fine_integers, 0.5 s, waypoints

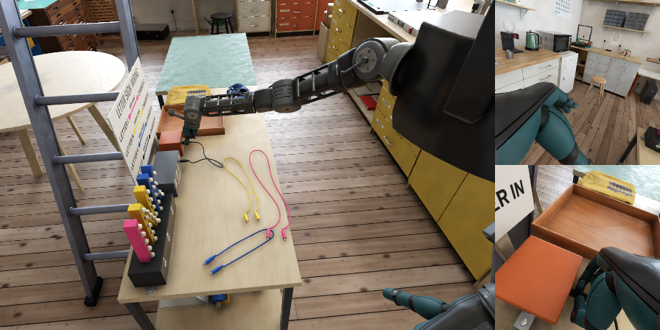R 380 -830 31, 37 9 -92, -50 -82 -28, 0, tips 15 36 106, 19 56 108, 7 45 62, -10 43 56. L 518 134 363, 18 -66 -73, -98 -21 -5, 96, tips 15 12 123, 21 -106 124, 4 -106 125, -13 -107 122. Base. Camera 744 170 812, -42 -62 -66, -81 59 -3
38032,-83022,3107,-27801,8427,-5009,0,1453,3601,10566,1877,5567,10846,658,4526,6248,-1008,4283,5599,51780,13448,36274,19893,-16504,8337,9600,1503,1196,12309,2112,-10564,12424,395,-10618,12530,-1256,-10691,12154,0,0,0

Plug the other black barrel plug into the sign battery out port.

38342,-83168,3317,-27813,8337,-5203,32,1400,3510,10557,1876,5472,10850,658,4497,6309,-1004,4204,5659,52069,13276,36379,19880,-16501,8373,9600,1502,1195,12310,2112,-10562,12425,395,-10616,12531,-1257,-10692,12153,17,-12,9
